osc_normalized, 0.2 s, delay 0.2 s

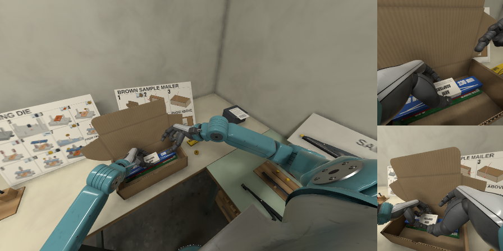R 470 -134 167, 7 76 -65, 100 -9 0, 38, tips 15 10 125, 16 83 126, 6 43 74. L 514 -56 66, 0 -62 -79, -100 0 0, 29, tips 15 -16 124, 15 -75 126, 6 -45 63. Base. Head -31 42. Camera 140 -43 569, 64 -38 -67, -51 -86 0

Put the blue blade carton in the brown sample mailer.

[0.000, 0.000, 0.000, 0.000, 0.000, 0.000, 0.21, 0.000, 0.000, 0.000, 0.000, 0.000, 0.000, 0.000, 0.000, 0.000, 0.000, 0.000, 0.000, 0.000, 0.000, 0.000, 0.72, 0.000, 0.016, 0.003, -0.002, -0.015, 0.000, 0.000, 0.000, 0.000, 0.000, 0.000, 0.000, 0.000, 0.000]
